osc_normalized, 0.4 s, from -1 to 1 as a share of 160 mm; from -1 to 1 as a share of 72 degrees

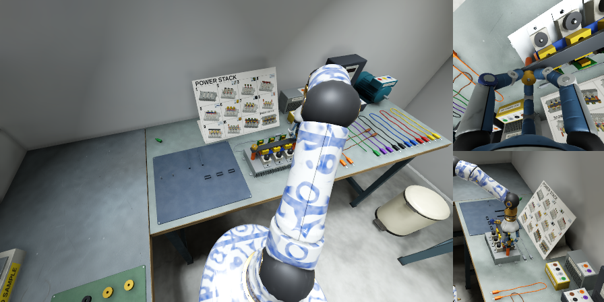R 518 -282 127, 0 -1 -100, 79 61 0, 19, tips 0 -18 145, 16 9 146, -15 9 146. Base. Camera 16 135 690, 64 -13 -76, -20 -98 0

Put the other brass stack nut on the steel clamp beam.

[0.004, -0.003, -0.001, -0.002, -0.003, -0.686, 0.93, 0.000, 0.000, 0.000, 0.000, 0.000, 0.000, 0.000, 0.000, 0.000, 0.000, 0.000, 0.000]
